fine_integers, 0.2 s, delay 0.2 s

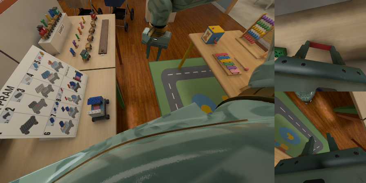R 440 -239 230, 0 0 -100, 66 75 0, 39. L 487 512 28, 0 0 -100, -77 63 0, 63. Base. Camera 120 -24 556, 44 -18 -88, -38 -93 0
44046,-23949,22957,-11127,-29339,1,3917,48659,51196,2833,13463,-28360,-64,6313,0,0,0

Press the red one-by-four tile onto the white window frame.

44016,-23968,22970,-11129,-29341,-4,3917,48109,50608,11496,11924,-28899,358,5297,1,2,1
